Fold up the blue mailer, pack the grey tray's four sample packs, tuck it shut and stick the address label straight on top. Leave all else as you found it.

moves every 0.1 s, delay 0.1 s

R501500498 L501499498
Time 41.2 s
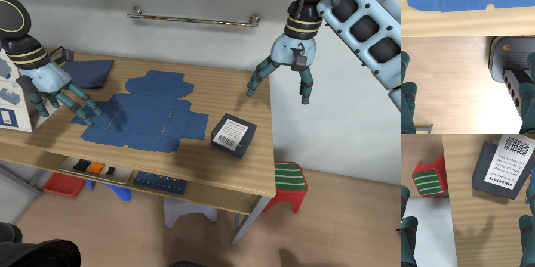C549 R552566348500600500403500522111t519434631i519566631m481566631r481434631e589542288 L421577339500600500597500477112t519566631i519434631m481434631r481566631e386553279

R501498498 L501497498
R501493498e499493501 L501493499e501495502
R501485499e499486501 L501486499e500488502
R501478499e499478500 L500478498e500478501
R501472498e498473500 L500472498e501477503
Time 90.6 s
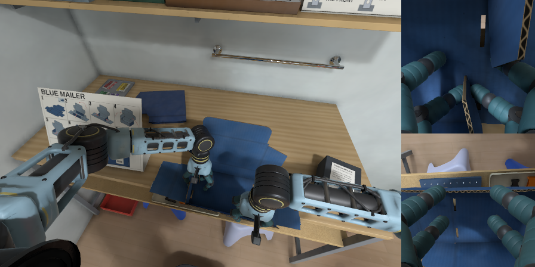C549 R540640291501600505403499524042t519470631i519529631m481530631r481471631e612578266 L502660332496598481403500523043t519530631i519470631m481494625r481509627e439581313

R498531489504500499500e496511496
R501520502503500499500
R504509516
R506504524502500500500
R505502521
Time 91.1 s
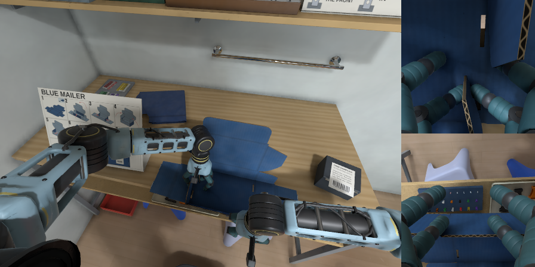C549 R539650290502600509403500524042t519470631i519529631m481530631r481471631e611581265 L502661332496598481403500523043t519530631i519470631m481494625r481509627e439581313

R503501511
hold
hold
Rm500500499
hold
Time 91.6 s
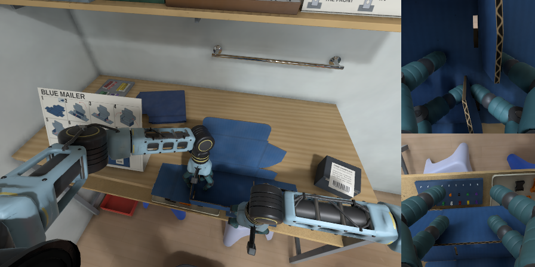C549 R540650294502599510403499524042t519470631i519529631m481529631r481471631e611580265 L502660332496598482403500523043t519530631i519470631m481494625r481509627e439581313

hold
R500500499
R501500499
hold
Rm500500501
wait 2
Lt500493501i500504501
Lt500490499i500508499
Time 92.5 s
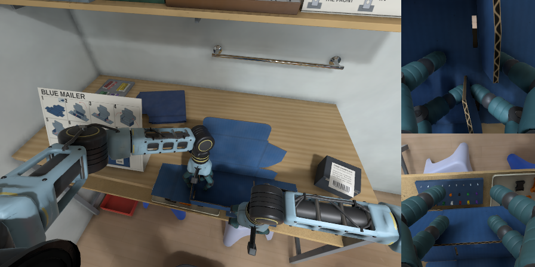C549 R541650294502599510403499524042t519470631i519529631m481530631r481471631e611580265 L502661332496598482403500523041t519528632i519471632m481494625r481509627e439581313

Lt500488498
Lt500488497i500508498
Lt500490498i500508498
Lt500491498i500508498
Lt500491498i500508498
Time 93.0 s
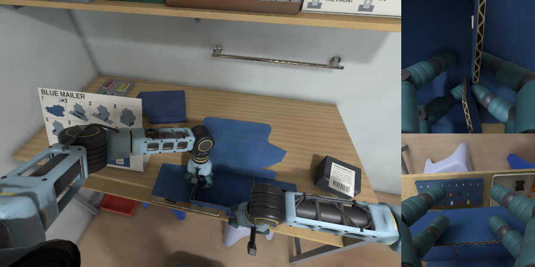C549 R541650294502599510403499524042t519470631i519529631m481530631r481471631e611580265 L502661332496598482403500523013t519512629i519483630m481494625r481509627e439581313

Lt500491498i500507498
hold
Rm500500499
hold
Lt500490496i500507497
Lt499490495
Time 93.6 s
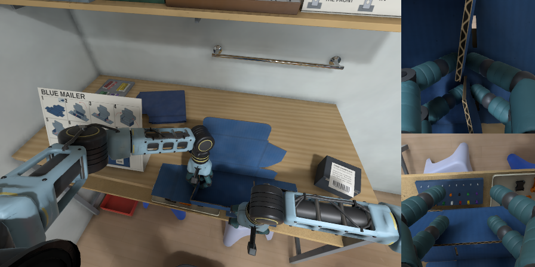C549 R541650294502599510403499524042t519470631i519529631m481529631r481471631e611580265 L502661332496598482403500523000t519503627i519487628m481494625r481509627e439581313

R503500498 L500501499501500500500t499489494
R517504492502500504500 L499502499503500499500t499489493i500508497
R534508484504499508500m500500501 L499503498506500498500t500489493i500507498e494497501
R549511480505499511500 L499503498508501498500t501489492i500508497
R554512480505499512500 L500503497509501498500
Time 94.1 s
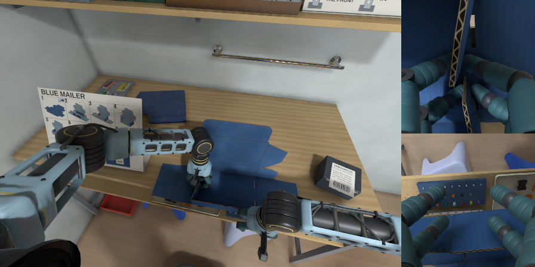C549 R553653289492599515403489523043t519470631i519529631m481529631r481470631e621577253 L502661332497599489403500523000t518499625i519485629m481494625r481509627e437580313

R553511486505500511500 L500504497509500497500
R547509493504500510500 L499504497509500497500
R535506508503499508500 L499504497509500497500
R522504523502499506500 L498505498509501497500
R508502535501500505500 L498506498510501498500t500495500
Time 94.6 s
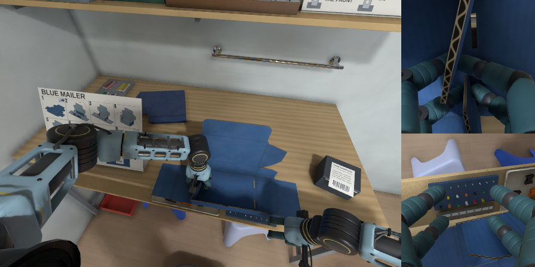C549 R569656291479596519405475521043t519470631i519529631m481529631r481470631e629568234 L502661332501600502403500523000t519496622i519484629m481494626r481510628e432579313

R498501539500500504500 L498507498510500498500
R488500540499500505500e491506533 L498508497510500498500t499495500i500510497
R481499538497499505500e488507537 L498509497509500498500t499495500i500510497
R475500534496499506500 L498509497507501499500t500494498i500506499
R470499528496499506500m500501499 Lt501491495
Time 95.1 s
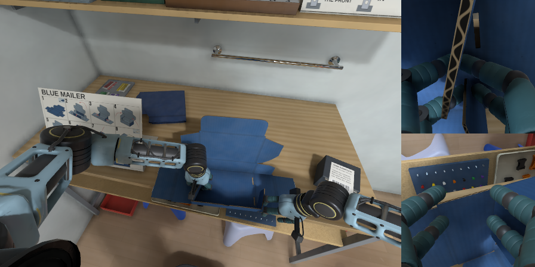C549 R564657307471594516408468521039t519470631i519526631m481529631r481470631e625571247 L502661332504599515403501523000t518495626i519488626m481494626r481511628e429580312

R462499520495499507500
R454500513493499505500i500512502m500501500 Lt501495497
R458500503495500503500i500509501 Lr500493497
R468500496i500509501 Li500503500
R498500497 Lt500494497r500494498
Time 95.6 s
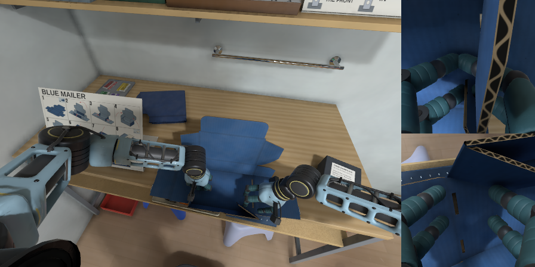C549 R548657311463593509410462522043t519470631i519530631m481530631r481470631e619576258 L503661331505599516403501523000t518496626i519486626m481494626r481511628e430580311

R529500501500500499500
R550500501501500497500
R557499499503499495500i500500501
R564499501505494493500i500498500
R569498508507486491500i500496500e512484482
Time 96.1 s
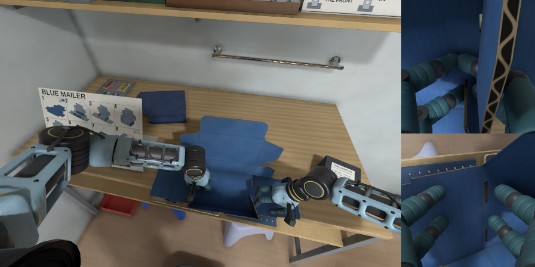C549 R567657312467594512408466519047t519470631i519534632m481530631r481470631e625572249 L502661332505599516403501523000t518496626i519485626m481494626r481511628e429580311

R564498522508479490500e505488497
R553497536508474489500
R540498553508472490500
R529498565508472491500
R519498561507476493500
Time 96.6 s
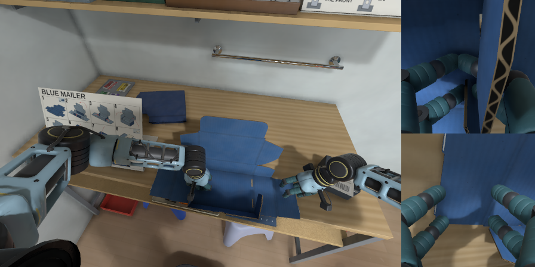C549 R590656329476596513405479479043t519470631i519530632m481530631r481470631e622570256 L502661332504599516403501523000t518496626i519485626m481494626r481511628e429580312

R507499547506482495500
R488501526504490498500
R473502511503496501500e490503512
R474503502502499502500e495501506
R485501500
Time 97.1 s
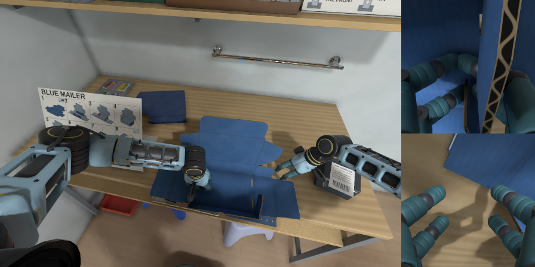C549 R586656341475596515409482462043t519470631i519530632m481530631r481470631e615572265 L502661331504599516403501523000t518496626i519485626m481494626r481511628e429580311

hold
hold
hold
R495502486503501501500
R491503472507501502500
R486502462509501501500
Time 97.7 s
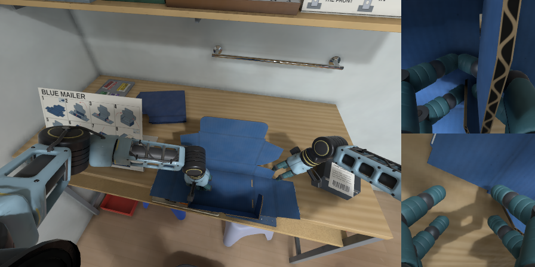C549 R584657339475595517409482462043t519470631i519530632m481530631r481470631e618572261 L502661331505599516403501523000t518496626i519485626m481494626r481511628e429580311

R482499461509501499500
R475497467508501499500
R469497474506502500500
R463498486501507502500
R460499497497514505500
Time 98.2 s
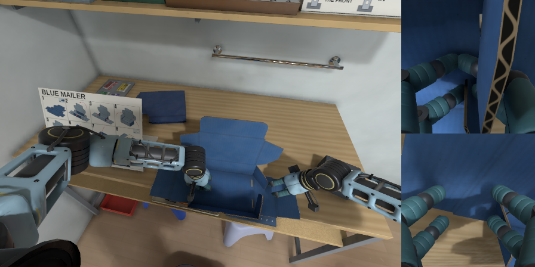C549 R574656325476592530408488463043t519470631i519530632m481529631r481470631e624571251 L502661332504599516403501523000t518496626i519485626m481494626r481511628e429580312

R459499504494524510500
R459500506492531515500e488513515
R461500507490534517500
R464500508489531516500
R473497511491520511500
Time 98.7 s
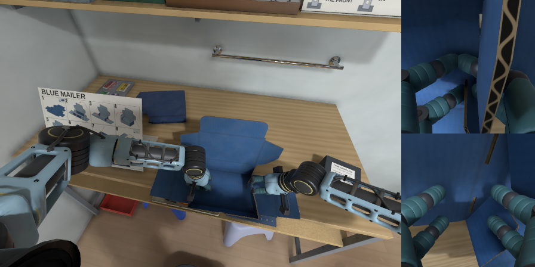C549 R556656326471591530405469504043t519470631i519530632m481529631r481470631e618577258 L502661332504599516403501523000t518496626i519485626m481494626r481511628e429580312

R482491512
R496480502498502502500m500502500
R506470490499500500500
R515465482498500498500
R520466480496500495500
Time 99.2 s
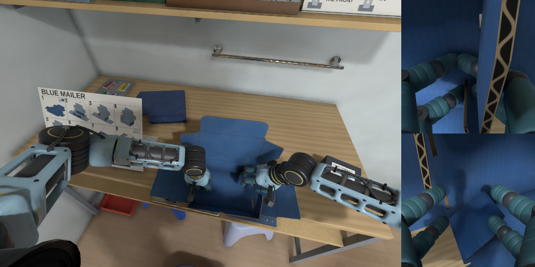C549 R552648327469591527409463519043t519470631i519530632m481530631r481470631e620574257 L502661331505599516403501523000t518496626i519485626m481494626r481511628e429580311

R529477476496500492500
R538489471496501489500m500499500
R548500463498501486500
R553508457502502484500
R551520451509503483500
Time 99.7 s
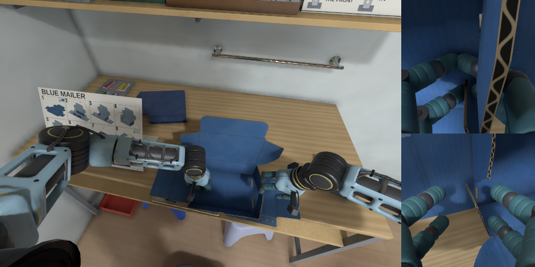C549 R568641314483595525405478521043t519470631i519530632m481530631r481470631e628567244 L502661331505599516403501523000t518496626i519485626m481494626r481511628e429580311

R544531448517504483500
R530539447523503483500
R517542450528503483500
R506543455533502484500
R499544459536502485500e487540494
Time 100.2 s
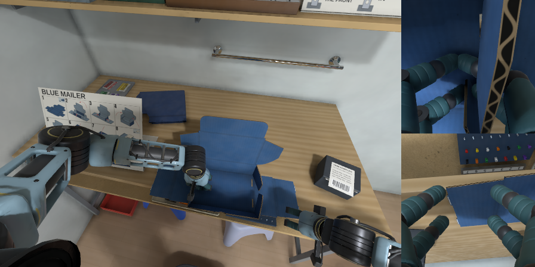C549 R585656294509584553403496523043t519470631i519530632m481529631r481470631e630569225 L502661332504599516403501523000t518496626i519485626m481494626r481511628e429580312

R494543470530500490500e483544504
R494541485518500495500
R496530497
R499517501502500499500
hold
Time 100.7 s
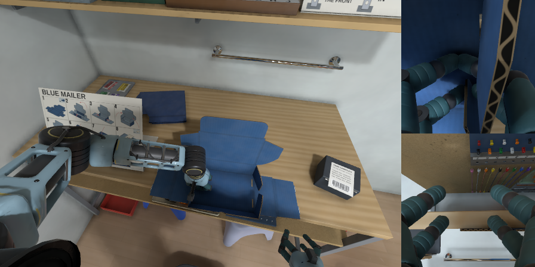C549 R584673286519561577403500524043t519470631i519530632m481529631r481470631e624584228 L502661332504599516403501523000t518496626i519485626m481494626r481511628e429580312

hold
hold
R500477502484496504500 L500507500496500502500
R499453506470492507500 L500506501491500503500
R494436512463491510500 L500505501487500504500
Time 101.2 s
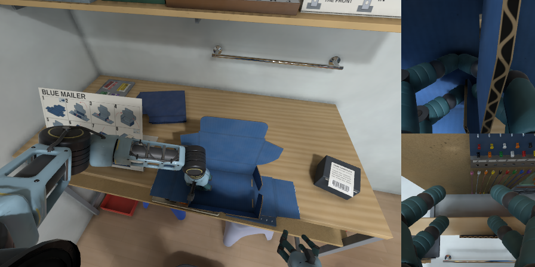C549 R585670286516569570402501522043t519470631i519530632m481529631r481470631e628576226 L502661332503599513403500523000t518496626i519485626m481494626r481511628e431580312

R487434516465493512500 L500503502487500503500
R478435524467495512500 L500501502486501503500
R470438531469496510500 L500500502486501503500r500498499
R462450536474497509500e494500559 L500499502486501503500m500505498r500498500
R457464537479498507500e487505568 L500499501486500503500
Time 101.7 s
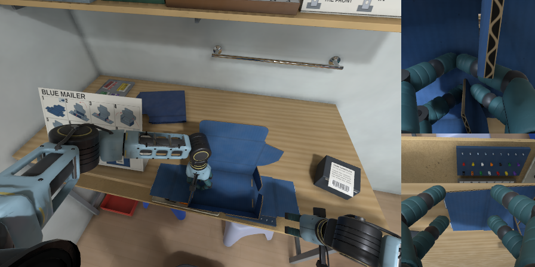C549 R577643295499596528401495515043t519470631i519530632m481529631r481470631e630564235 L502661332498600492403500523000t518495626i519483627m481494626r481510627e436580313

R450478538486499507500e479509569 L499499501490500502500
R444487537490501507500
R439493536494503506500
R438498533496505506500
R440508529497507504500 L499502499
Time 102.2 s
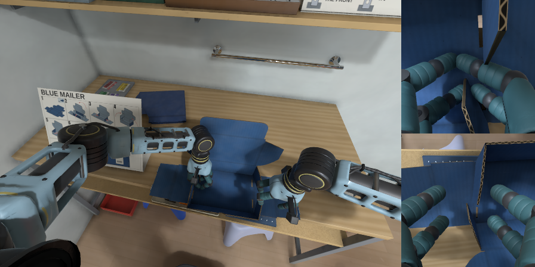C549 R553635310490599508402488518043t519470631i519530632m481529631r481470631e617570263 L502660332496598482403500523000t518495626i519483627m481494626r481511628e438580313

R446520525498509503500
R461536516500508502500e466520525
R478546508
R491547500 Lr500498500
R498541497
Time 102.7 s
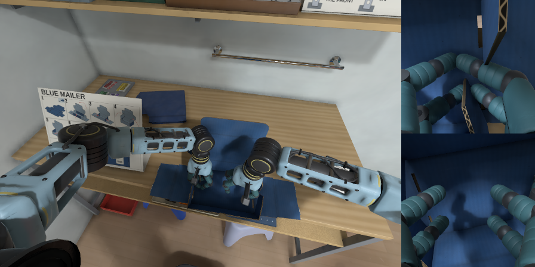C549 R535650318487599507405486528043t519470631i519530632m481529631r481470631e604578273 L503661332496598482403500523000t518495626i519483627m481494626r481510628e439580313

R499531493501500500500
R500522491
R499512490
R499506490
R499501490
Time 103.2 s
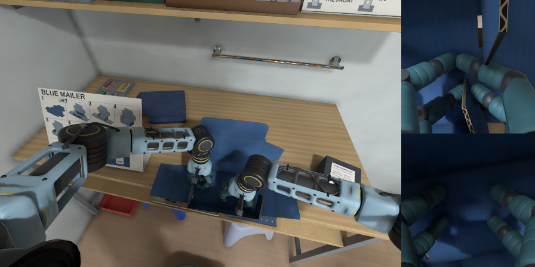C549 R534659316487599507405485528043t519470631i519530632m481529631r481470631e603583271 L502661332496598482403500523000t518495626i519483627m481494626r481510628e439580313

R499500491
R499500491
R499500492
R499501493
R499501494
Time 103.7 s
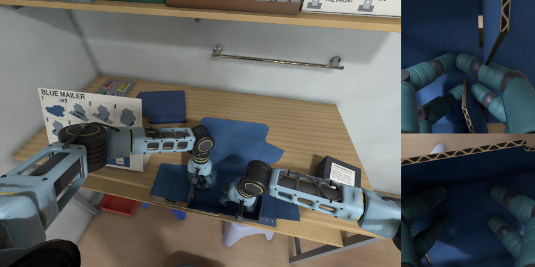C549 R534659312487599508405485528042t518471631i519530632m481529631r481470631e604583270 L502661332496598482403500523000t518495626i519483627m481494626r481510628e439580313

R499501495
hold
Rt501498501
R500500499
hold
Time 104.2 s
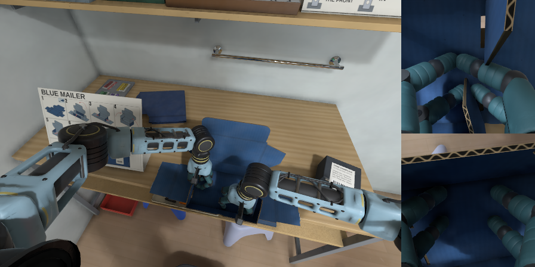C549 R533659311487599507405485528042t519472631i519530632m481529631r481470631e604583270 L502661332496598482403500523000t518495626i519483627m481494626r481510628e439580313

Lt500508504i500496502
Rt500497500 Lt500507502i500492502
Lt500506501
Lt500506501i500493502r500499500
Rt501497500 Lt500508501i500495501
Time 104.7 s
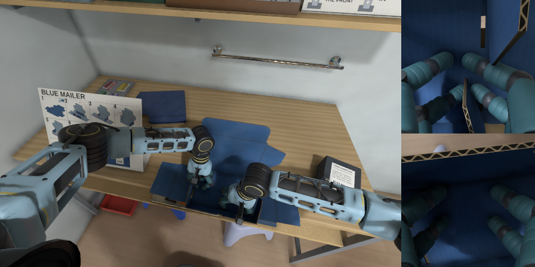C549 R533659311487599507405485528043t518471631i519530632m481529631r481470631e604583270 L503661332496598482403500523011t518503628i519476630m481494626r481510628e439580313

Lt500508502i500496501
Lt500508502i500497501
Lt500509502
hold
hold
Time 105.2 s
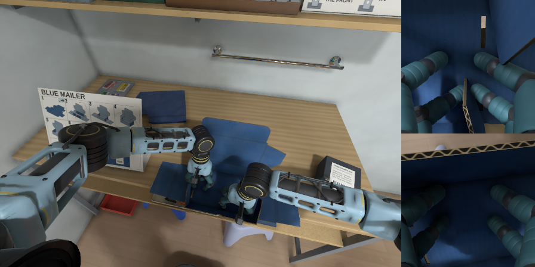C549 R534659311487599507405485528043t519470631i519530632m481529631r481470631e604583270 L502661332496598482403500523028t518516631i519472631m481494626r481510628e439580313

Rt500498501
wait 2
Lt500508500i500494500
hold
Lt500509500
Rt500499500 Lt500509500
Lt500509500
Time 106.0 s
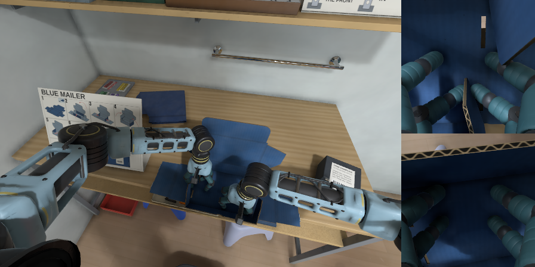C549 R534659311487599507405485528044t519470632i519530632m481529631r481470631e604583270 L502661332496598482403500523043t518526631i519467631m481494626r481510628e439580313

Lt500508500
hold
hold
hold
R501494504
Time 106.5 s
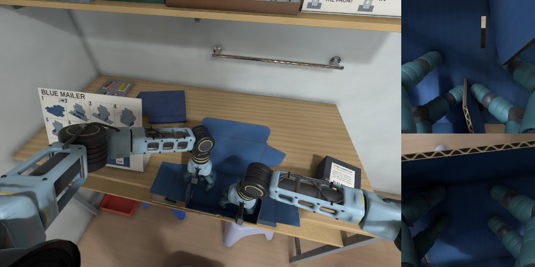C549 R534659311487599507405485528043t519470631i519530632m481529631r481470631e604583270 L502661332496598482403500523053t518535631i519466631m481494626r481510628e439580313

R502485509
R502470512501502500500t500500499
R503457510t500501500
R507450499500500497500t500501500e511476504
R511452485499497495500
